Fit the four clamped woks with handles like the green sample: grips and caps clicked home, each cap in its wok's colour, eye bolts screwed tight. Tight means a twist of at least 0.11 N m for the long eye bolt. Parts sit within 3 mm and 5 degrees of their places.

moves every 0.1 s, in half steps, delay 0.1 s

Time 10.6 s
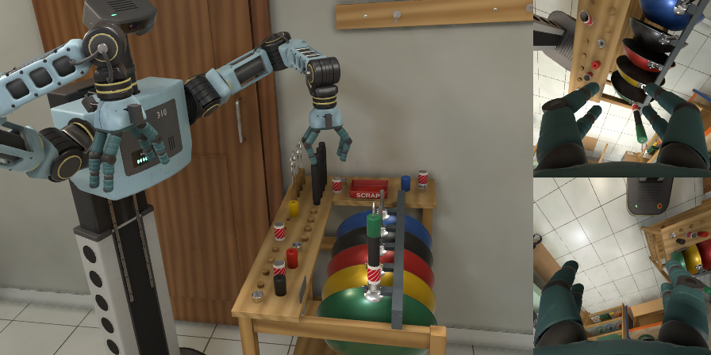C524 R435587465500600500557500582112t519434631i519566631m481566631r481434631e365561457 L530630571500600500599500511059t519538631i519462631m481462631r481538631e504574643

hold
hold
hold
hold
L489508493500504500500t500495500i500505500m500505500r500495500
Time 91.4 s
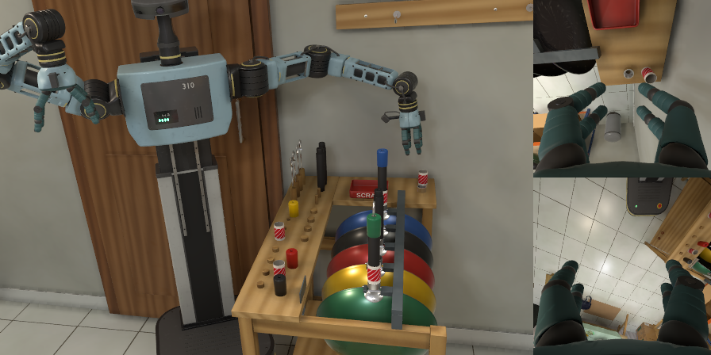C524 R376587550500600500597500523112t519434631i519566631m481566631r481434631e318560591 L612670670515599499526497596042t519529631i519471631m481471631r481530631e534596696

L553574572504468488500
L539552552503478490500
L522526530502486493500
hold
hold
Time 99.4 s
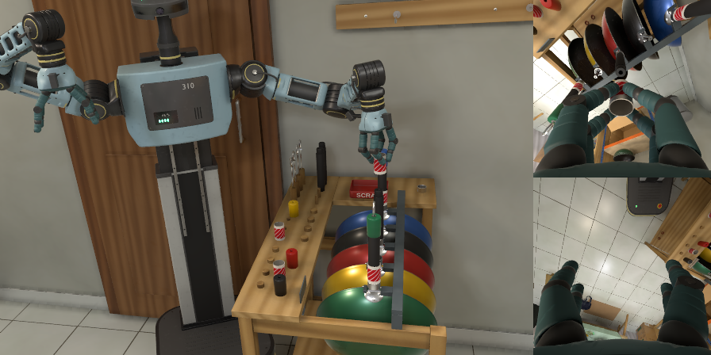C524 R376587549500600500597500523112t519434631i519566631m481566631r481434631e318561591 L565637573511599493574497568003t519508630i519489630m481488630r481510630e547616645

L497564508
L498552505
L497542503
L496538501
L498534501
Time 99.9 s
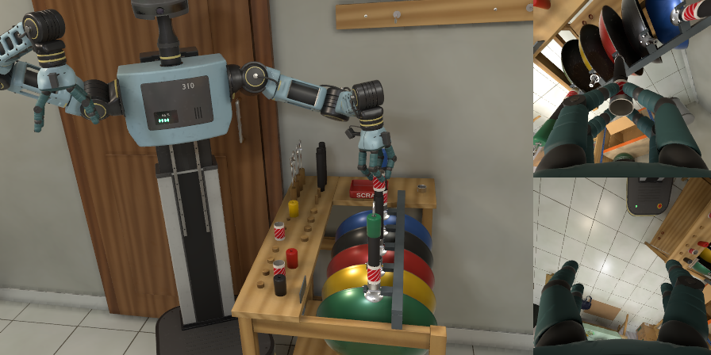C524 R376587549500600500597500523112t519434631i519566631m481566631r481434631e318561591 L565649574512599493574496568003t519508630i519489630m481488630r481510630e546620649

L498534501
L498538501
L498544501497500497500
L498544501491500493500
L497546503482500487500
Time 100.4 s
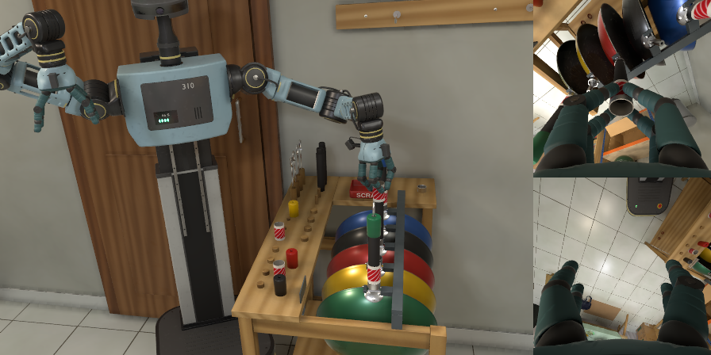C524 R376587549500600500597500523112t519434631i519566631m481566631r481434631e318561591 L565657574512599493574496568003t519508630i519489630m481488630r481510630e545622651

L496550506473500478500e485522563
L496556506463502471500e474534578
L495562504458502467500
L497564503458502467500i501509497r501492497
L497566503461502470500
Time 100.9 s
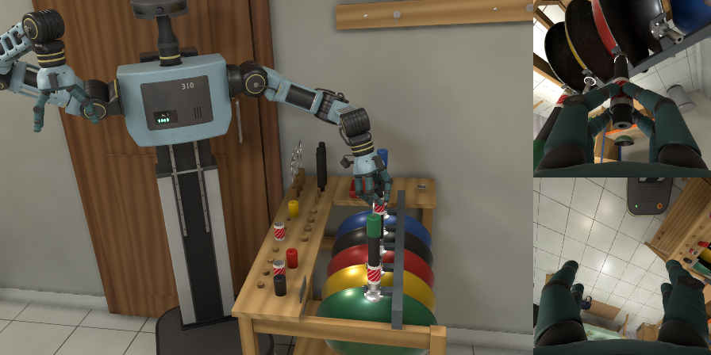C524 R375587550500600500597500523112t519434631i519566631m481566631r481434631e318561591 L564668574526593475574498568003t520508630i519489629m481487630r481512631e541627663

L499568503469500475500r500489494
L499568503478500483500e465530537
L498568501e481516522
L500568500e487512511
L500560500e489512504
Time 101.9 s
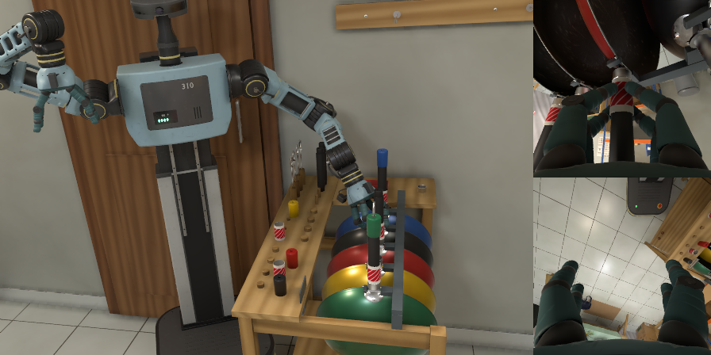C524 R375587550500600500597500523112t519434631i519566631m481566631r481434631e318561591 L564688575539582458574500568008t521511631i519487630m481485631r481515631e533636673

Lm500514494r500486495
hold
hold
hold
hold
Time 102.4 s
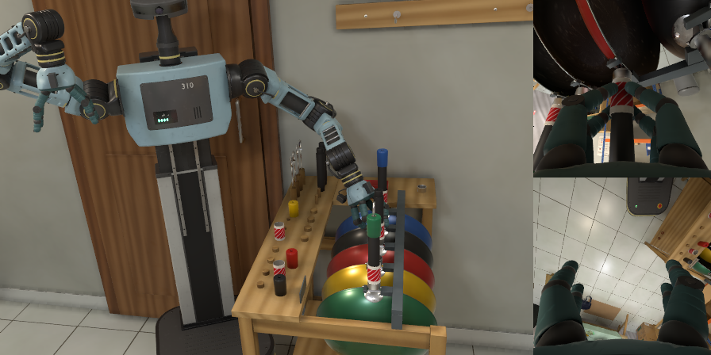C524 R375587550500600500597500523112t519434631i519566631m481566631r481434631e318561591 L564688575539582458574500568008t520511631i519487630m481484632r481515631e533636673

hold
L502510499497500499500
hold
Lt499494498i500507498m500509497r500492497
L501506497t500499500i500501500m500502500r500499500
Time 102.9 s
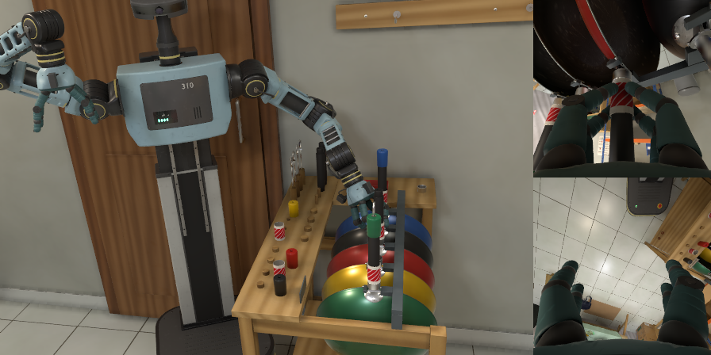C524 R375587550500600500597500523112t519434631i519566631m481566631r481434631e318561591 L564688575539581457574500568008t520511631i519487630m481484632r481515632e532636674

Lt500502500i500498500m500498500r500502500
Lt500504500i500496500m500496500r500504500
L502504499t499510500i500491501m500493499r500507499
Lt499519500i500481501m500486499r500514499
L501492502t499518499m500490499r500511499
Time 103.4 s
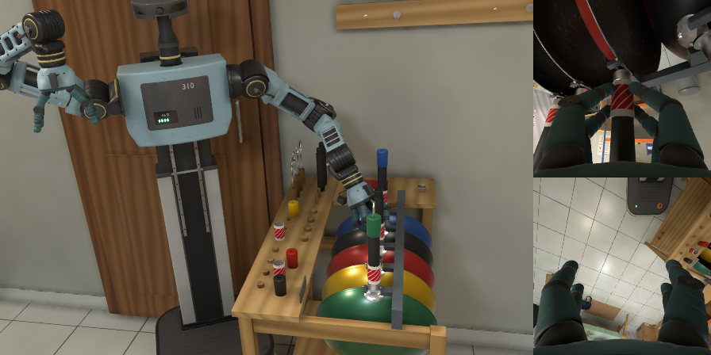C524 R376587549500600500597500523112t519434631i519566631m481566631r481434631e318561591 L564689574540581457574500568021t520519631i519481630m481478632r481522632e532636674

L499478503t499508500i500492501m500495500r500506500
L499458503501500502500t499500500i500499500m500499500r500501500
L500430500506500504500
L501412497514500514500t500498500e538458477
L502404495532500528500e560438443
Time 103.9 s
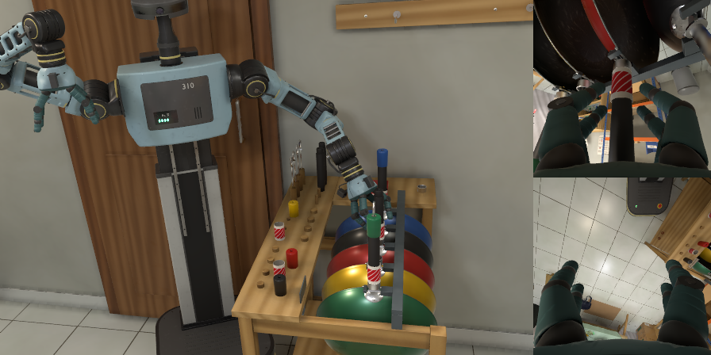C524 R376587549500600500597500523112t519434631i519566631m481566631r481434631e318561591 L564681574539582458574500568043t518530631i519470631m481471631r481530631e533635674

L504408494546500542500e569426410
L507412495558500553500e560430383
L507410497559500555500
L506396500549502545500e526450388
L504388505534500532500e521442419
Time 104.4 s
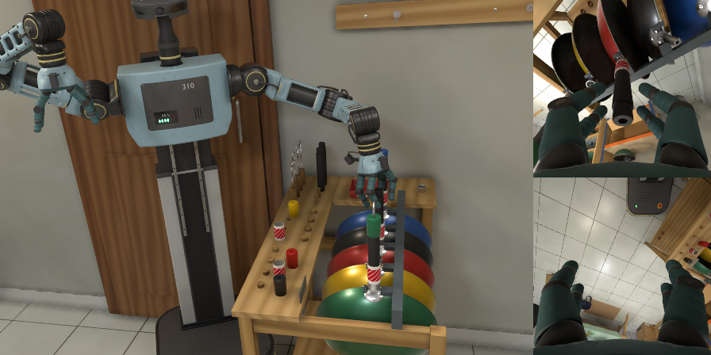C524 R376587549500600500597500523112t519434631i519566631m481566631r481434631e318561591 L565664574511599489573500568042t519529631i519471631m481471631r481530631e544623657

L510396520517496517500e523430470
L520416542507490506500e523418521
L539432575500482500500
L553436600499476498500
L562434618499470496500e487294606
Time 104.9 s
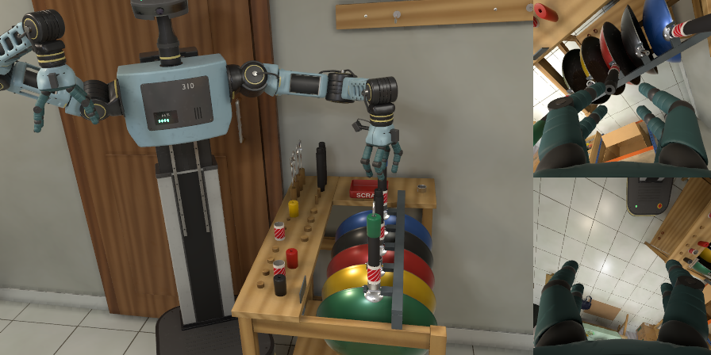C524 R376587549500600500597500523112t519434631i519566631m481566631r481434631e318561591 L569646581501600499569500572042t519529631i519471631m481471631r481530631e549608653

L565432627499466496500
L571448636497462497500
L572476640497460497500
L573518637496462495500
L571554631498464494500
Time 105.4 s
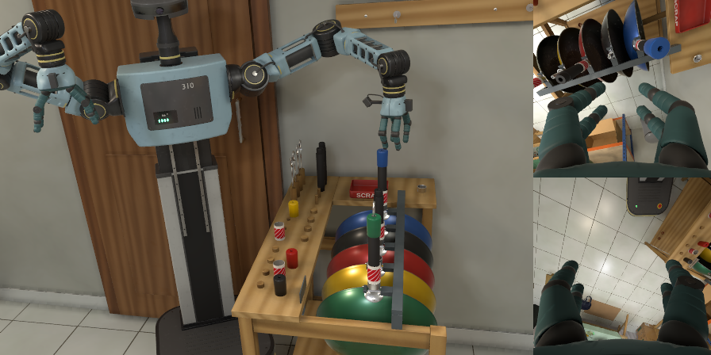C524 R375587549500600500597500523112t519434631i519566631m481566631r481434631e318561591 L583637607504600498550500587042t519529631i519471631m481471631r481530631e543573672

L567584626500464494500
L566598623500464496500
L563606622502464495500
L563608622502466493500
L563610622502466493500
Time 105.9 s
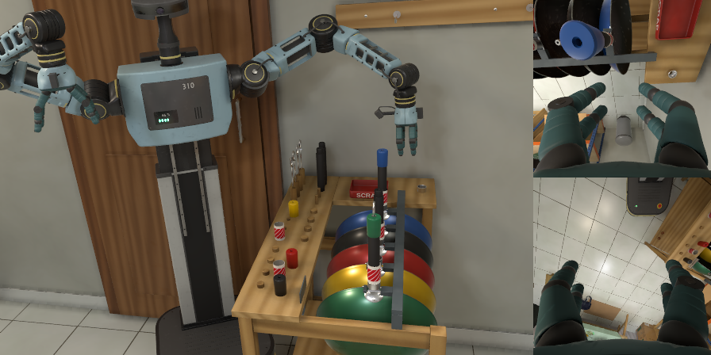C524 R376587549500600500597500523112t519434631i519566631m481566631r481434631e318561591 L598654632507600498526500597042t519529631i519471631m481471631r481530631e539570679

L563610622500466494500
L562612620500466494500
L562610618502466493500
L560606612502468493500
L554598604502470493500
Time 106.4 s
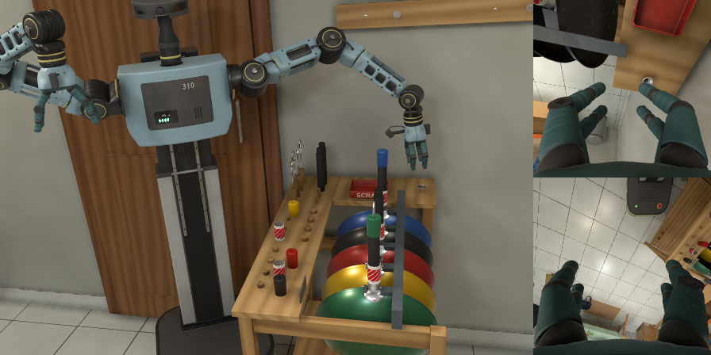C524 R376587549500600500597500523112t519434631i519566631m481566631r481434631e318561591 L611677657511599499501501600042t519529631i519471631m481471631r481530631e543580678

L545578584502476495500
L532556561502484495500
L517532534
L507514512501496497500
hold
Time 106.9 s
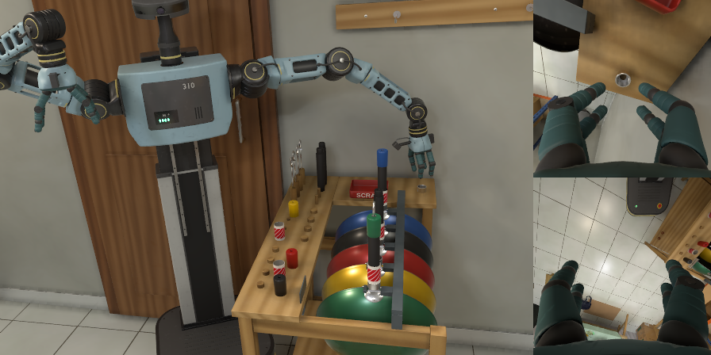C524 R376587549500600500597500523112t519434631i519566631m481566631r481434631e318561591 L619691671513599502487500599042t519529631i519471631m481471631r481530631e547593672

hold
L498500501
hold
hold
hold
L496512501t500495500i500505500m500505500r500495500
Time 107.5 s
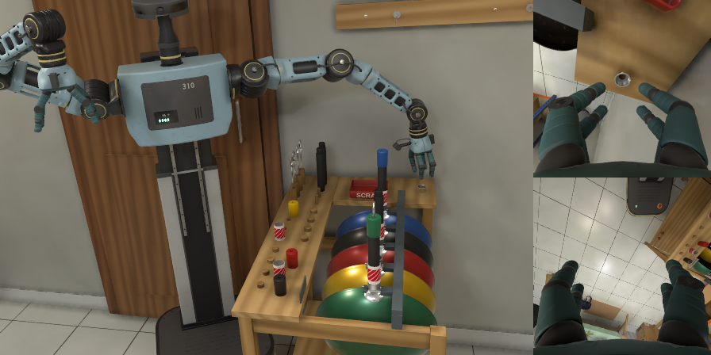C524 R376587549500600500597500523112t519434631i519566631m481566631r481434631e318561591 L619691671514599502487500599042t519529631i519471631m481471631r481530631e547594671

L496530501499500498500
L496558501501500497500t500495500i500505500m500505500r500495500
L498578501500500496500t500495500i500505500m500506500r500494500
L498572501t500496500i500505500m500505500r500494500
L498554501t500496500i500505500m500505500r500494500
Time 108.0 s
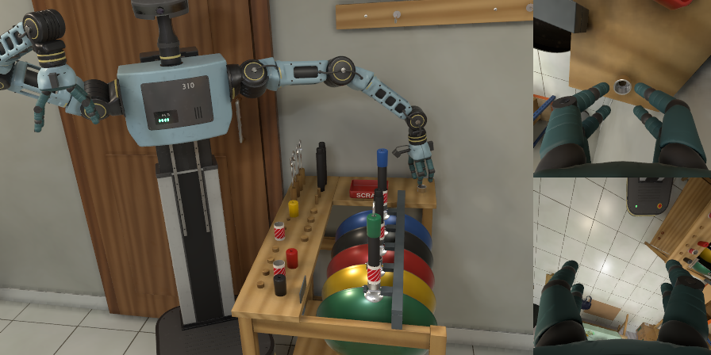C524 R376587549500600500597500523112t519434631i519566631m481566631r481434631e318561591 L619699671515599502487500599030t519523631i519476631m481476631r481524631e548600667

L498528501t500496500i500505500m500505500r500494500
Lt500496500i500505500m500505500r500494500
Lt500496500i500505500m500505500r500494500
Lt500496500i500505500m500505500r500494500
Lt500496500i500505500m500505500r500494500
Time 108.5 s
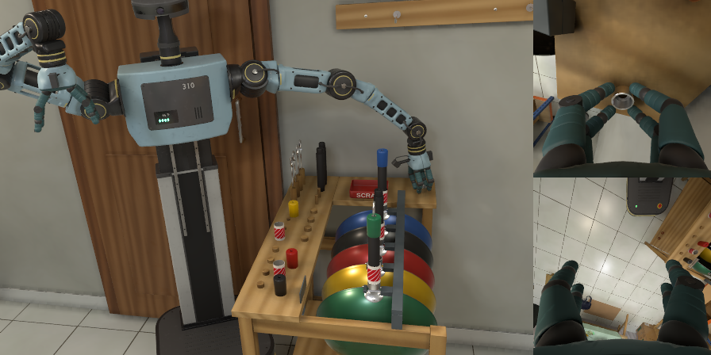C524 R376587549500600500597500523112t519434631i519566631m481566631r481434631e318561591 L619706671516599502487500599017t519517631i519484631m481484631r481515631e548607663

Lt500496500i500505500m500505500r500494500
Lt500500501i500499500m500506500r500500499
Lt500501500i500499500m500506500r500501499
L498488501t500496498i500507497m500506497r500492497
L499474503t500491496i500514495m500509495r500485494
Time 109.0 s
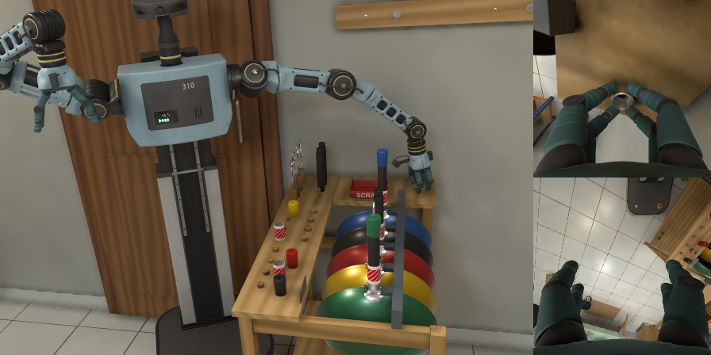C524 R376587549500600500597500523112t519434631i519566631m481566631r481434631e318561591 L619706671516599502487500599013t519514632i519485631m481489632r481512631e548607663

L497440503m500509495r500485494
L496408501r500489496
L496372501i500513494m500510495r500489495e482404577
L498346501t499492497i500514494m500511494r500488494e473400575
L499330503t499491497i500516493m500513494r500486493e465402567
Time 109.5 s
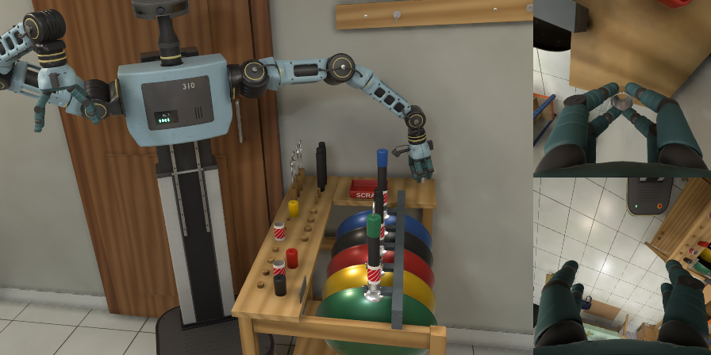C524 R376587549500600500597500523112t519434631i519566631m481566631r481434631e318561591 L619694671516599502487500599007t519512630i519488631m481492630r481507630e547595671

L498326501t499491496m500513494e464410552
L497344497500502500500
L492368490
L479402472499506503500
L464428450499512503500
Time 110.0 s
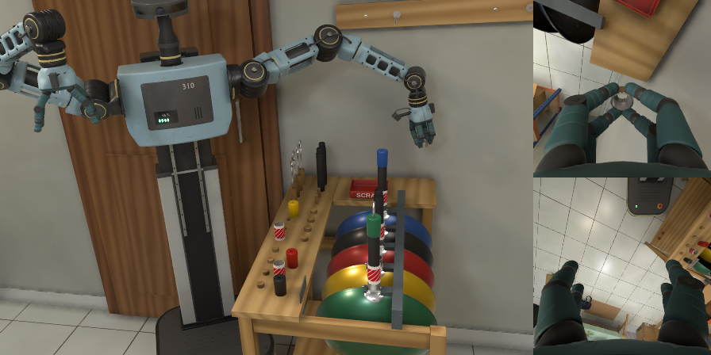C524 R376587549500600500597500523112t519434631i519566631m481566631r481434631e318561591 L619662671517599502487500599006t519511630i519488631m481493630r481506630e540577682

L442448419500520504500
L425454392500524504500
L411456373500528504500e477452500
L405456363500530504500e480460497
L402456360500532504500
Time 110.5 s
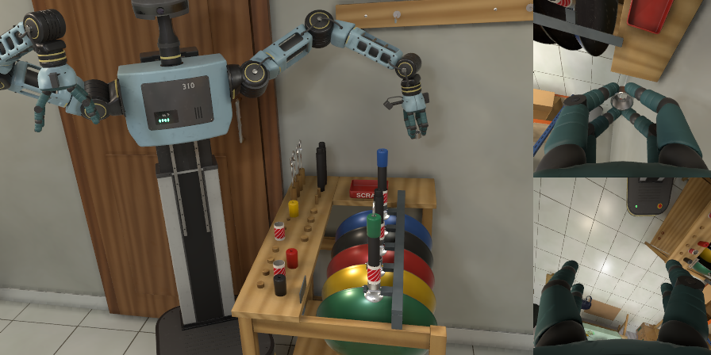C524 R376587549500600500597500523112t519434631i519566631m481566631r481434631e318561591 L608649654515599501500499600006t519511630i519488631m481493630r481506630e535566683

L402456360500532504500
L404456359500532504500
L402456360500532504500
L403460361500532504500
L406466365498530505500
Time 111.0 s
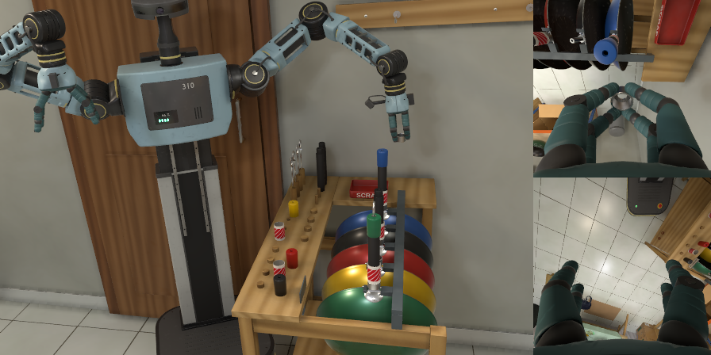C524 R376587549500600500597500523112t519434631i519566631m481566631r481434631e318561591 L589640625513599499522498598006t519511630i519488631m481493630r481506630e533560680

L416492380498528505500e532522460
L430524400498526505500
L450572431498520505500
L469612458500516504500
L484630480499512503500
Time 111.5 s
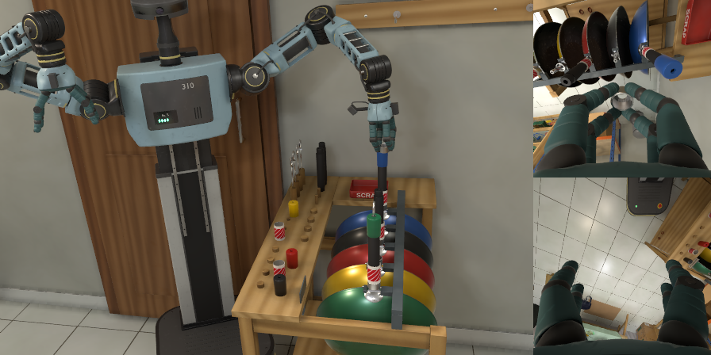C524 R375587549500600500597500523112t519434631i519566631m481566631r481434631e318561591 L573640601511599496540499591006t519511630i519488631m481493630r481506630e539563671

L492626495499508503500
L494598502499506503500
L495568504
L497536503
hold
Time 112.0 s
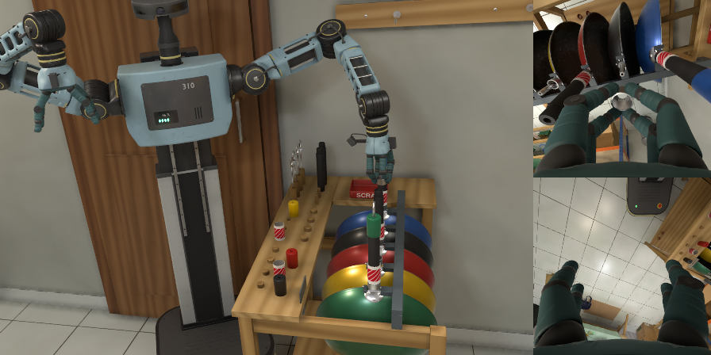C524 R376587549500600500597500523112t519434631i519566631m481566631r481434631e318561591 L571663599509600496546500589006t519511630i519488631m481493630r481506630e545573666

hold
hold
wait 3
L496506501
L496516501
L494542502
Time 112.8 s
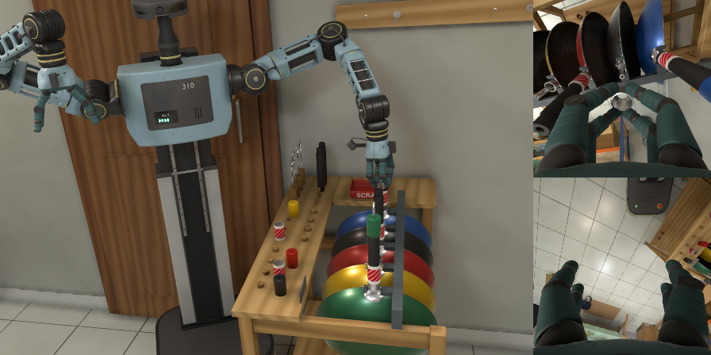C524 R376587549500600500597500523112t519434631i519566631m481566631r481434631e318561591 L571665599509600496546500589006t519511630i519488631m481493630r481506630e545574666

L495566504
L495574504
L497568503
L497562503
L497562503
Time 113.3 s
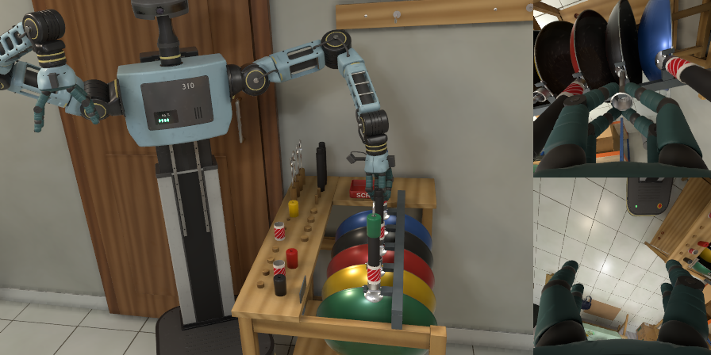C524 R376587549500600500597500523112t519434631i519566631m481566631r481434631e318561591 L571677599508600496546500589006t519511630i519488631m481493630r481506630e548581664

L499568503
L498574501
L498568501
L498556501
L497536503
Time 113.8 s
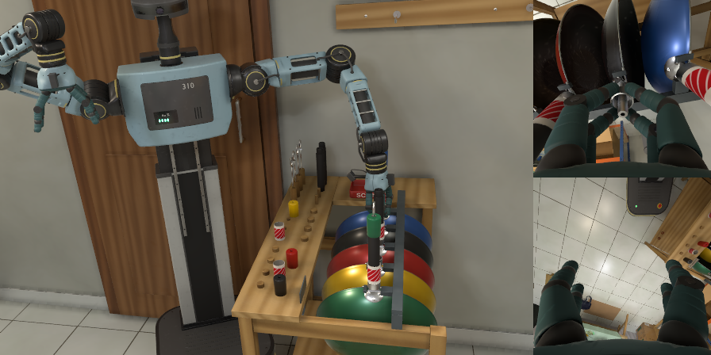C524 R376587549500600500597500523112t519434631i519566631m481566631r481434631e318561591 L571691599508600496546500589006t519511630i519488631m481493630r481506630e549593662

L497520503
hold
hold
hold
L498496501t499492497m500512494
Lt499498499i500508496m500504497r500495497
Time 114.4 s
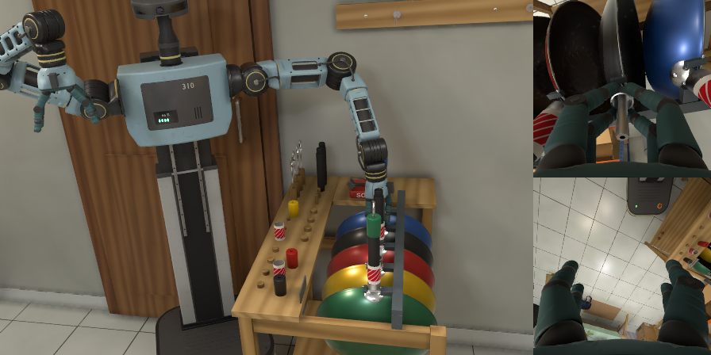C524 R376587549500600500597500523112t519434631i519566631m481566631r481434631e318561591 L570696599509600496546500589006t519511630i519488631m481493630r481506630e549597662

Lt499509501i500494500m500490501r500510501
L498496501t499517501i500484500m500480501r500521501
L498490501t500517501i500482501m500478502r500522501
L498480501t500511500i500487500m500485500r500516500
L499452503t500504500i500494500m500494500r500507500
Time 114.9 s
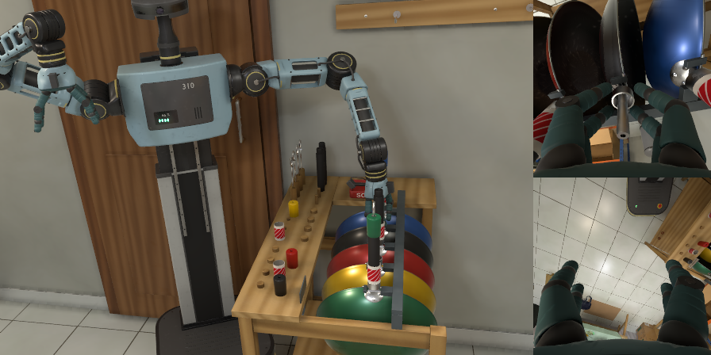C524 R376587549500600500597500523112t519434631i519566631m481566631r481434631e318561591 L570696599509600496546500589034t518526631i519476631m481477631r481523631e549596662

L501422502t500501500r500502500
L501386502t500499500
L498362501
L496362500500502500500
L490374495501504502500
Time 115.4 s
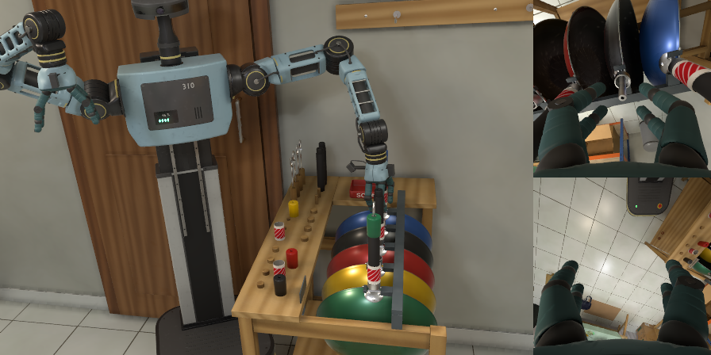C524 R376587549500600500597500523112t519434631i519566631m481566631r481434631e318561591 L571679599509599495546500589043t519529631i519471631m481471631r481529631e548582663

L476396481501510504500
L458410462504518505500
L437412441504528505500
L419408422507538506500e519544476
L409400413507542506500e520542456
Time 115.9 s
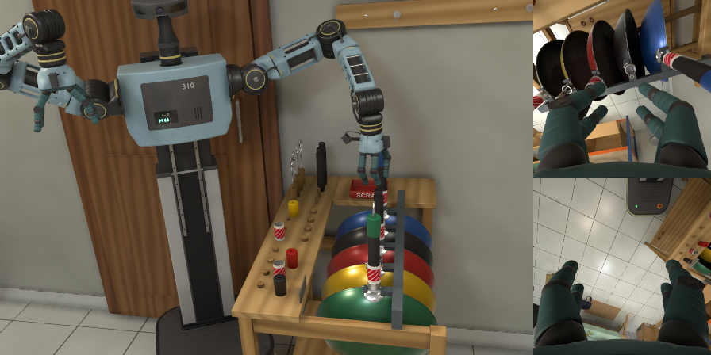C524 R376587549500600500597500523112t519434631i519566631m481566631r481434631e318561591 L565657594507600496554500584043t519529631i519471631m481471631r481529631e545573665

L408398411505542509500e509504434
L416408420505538509500e494462423
L427424431504532509500
L443448451502524506500
L463468469500516504500
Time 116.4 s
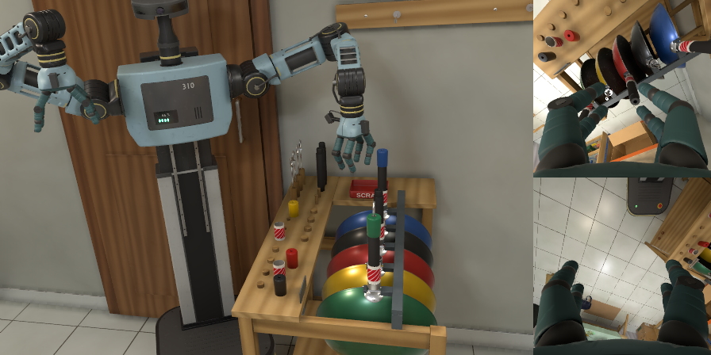C524 R376587549500600500597500523112t519434631i519566631m481566631r481434631e318561591 L548638577502600500575499566043t519529631i519470631m481471631r481529631e546571653

L482484486
hold
hold
hold
hold
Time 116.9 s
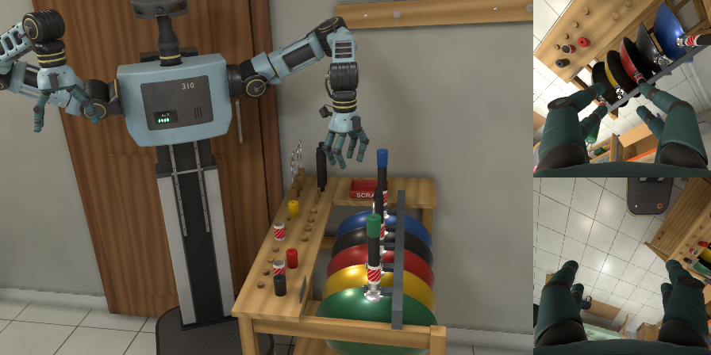C524 R376587549500600500597500523112t519434631i519566631m481566631r481434631e318561591 L543634572500600500579500561043t519529631i519470631m481471631r481529631e545568649

hold
B503497505
B507492515
B513486527
B518480537
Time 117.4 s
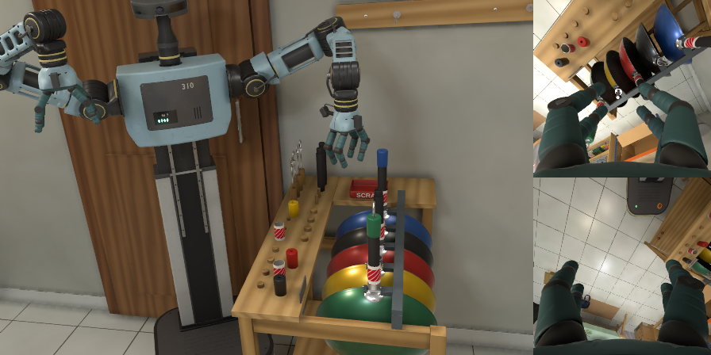C524 R377587547500600500597500526112t519434631i519566631m481566631r481434631e318561587 L544634574500600499578501563043t519529631i519470631m481471631r481529631e544568649

B524475547
B528471556
B532467563
B536464570
B539462575
